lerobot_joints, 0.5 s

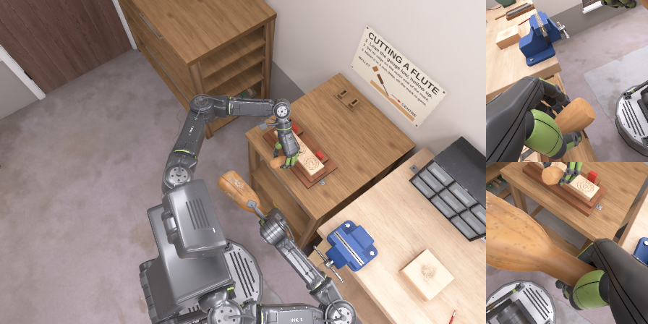R joints 81 23 -77 134 73 -86 91, 269 35 1039, -40 14 -91, 86 41 -31, 0, tips 13 49 119, 21 44 123, 5 35 117, -11 44 118, -27 47 109. L joints 73 59 -74 87 121 -80 -47, 438 251 995, -31 -8 -95, -23 97 -1, 31, tips 16 -25 124, 22 -71 125, 4 -71 125, -12 -67 121, -28 -67 109. Torso joints 463. Base. Camera 107 -254 2278, 14 39 -91, 93 -37 -2
{"right_j1.pos": 81.4, "right_j2.pos": 23.2, "right_j3.pos": -76.7, "right_j4.pos": 133.9, "right_j5.pos": 72.8, "right_j6.pos": -86.4, "right_j7.pos": 91.3, "right_grip.pos": 0, "right_thumb_x.pos": 13.4, "right_thumb_y.pos": 48.6, "right_thumb_z.pos": 119.3, "right_index_x.pos": 20.9, "right_index_y.pos": 44.3, "right_index_z.pos": 123.3, "right_middle_x.pos": 5.1, "right_middle_y.pos": 35.0, "right_middle_z.pos": 117.3, "right_ring_x.pos": -10.8, "right_ring_y.pos": 43.9, "right_ring_z.pos": 118.2, "right_little_x.pos": -27.0, "right_little_y.pos": 46.8, "right_little_z.pos": 108.5, "left_j1.pos": 73.2, "left_j2.pos": 59.2, "left_j3.pos": -74.0, "left_j4.pos": 86.7, "left_j5.pos": 121.1, "left_j6.pos": -79.6, "left_j7.pos": -47.5, "left_grip.pos": 33, "left_thumb_x.pos": 16.0, "left_thumb_y.pos": -24.7, "left_thumb_z.pos": 123.9, "left_index_x.pos": 22.0, "left_index_y.pos": -71.3, "left_index_z.pos": 125.1, "left_middle_x.pos": 4.0, "left_middle_y.pos": -70.5, "left_middle_z.pos": 125.3, "left_ring_x.pos": -12.3, "left_ring_y.pos": -66.7, "left_ring_z.pos": 121.2, "left_little_x.pos": -27.9, "left_little_y.pos": -67.4, "left_little_z.pos": 109.3, "t1.pos": 463.1, "forward.pos": 0.0, "left.pos": 0.0, "turn_left.pos": 0.0}

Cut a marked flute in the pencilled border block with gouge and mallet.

{"right_j1.pos": 80.9, "right_j2.pos": 24.1, "right_j3.pos": -76.2, "right_j4.pos": 134.2, "right_j5.pos": 72.8, "right_j6.pos": -85.4, "right_j7.pos": 90.9, "right_grip.pos": 0, "right_thumb_x.pos": 22.4, "right_thumb_y.pos": 78.7, "right_thumb_z.pos": 101.2, "right_index_x.pos": 15.9, "right_index_y.pos": 11.3, "right_index_z.pos": 99.3, "right_middle_x.pos": 5.0, "right_middle_y.pos": 34.6, "right_middle_z.pos": 117.3, "right_ring_x.pos": -11.3, "right_ring_y.pos": 43.5, "right_ring_z.pos": 118.5, "right_little_x.pos": -27.0, "right_little_y.pos": 47.6, "right_little_z.pos": 108.4, "left_j1.pos": 70.7, "left_j2.pos": 62.0, "left_j3.pos": -74.1, "left_j4.pos": 85.3, "left_j5.pos": 123.2, "left_j6.pos": -82.5, "left_j7.pos": -51.3, "left_grip.pos": 17, "left_thumb_x.pos": 18.0, "left_thumb_y.pos": -72.7, "left_thumb_z.pos": 98.9, "left_index_x.pos": 20.2, "left_index_y.pos": -41.5, "left_index_z.pos": 114.0, "left_middle_x.pos": 4.4, "left_middle_y.pos": -52.7, "left_middle_z.pos": 118.8, "left_ring_x.pos": -11.6, "left_ring_y.pos": -59.8, "left_ring_z.pos": 119.2, "left_little_x.pos": -27.8, "left_little_y.pos": -67.2, "left_little_z.pos": 109.3, "t1.pos": 463.4, "forward.pos": 0.0, "left.pos": 0.1, "turn_left.pos": 0.0}
